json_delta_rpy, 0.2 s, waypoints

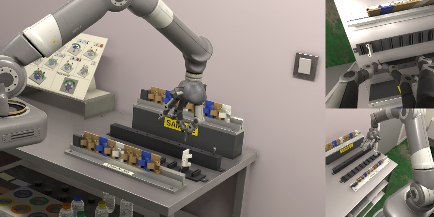R 695 -118 161, 1 7 -100, 1 100 7, 6, tips 0 -16 175, 30 103 172, 0 14 178, -30 104 173. Base. Camera -623 -1370 775, 66 69 -29, 74 -67 8

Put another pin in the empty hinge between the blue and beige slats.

{"arm": {"position": {"x": -57.4, "y": 2.2, "z": 0.9}, "rotation": {"roll": 0.2, "pitch": 0.5, "yaw": -1.5}, "grip": 0.00, "thumb": {"thumb_x": 0.0, "thumb_y": 8.5, "thumb_z": -3.6}, "index": {"index_x": 0.0, "index_y": -5.0, "index_z": 2.9}, "middle": {"middle_x": 0.0, "middle_y": -14.8, "middle_z": -5.9}, "ring": {"ring_x": 0.0, "ring_y": 4.7, "ring_z": -3.3}}}
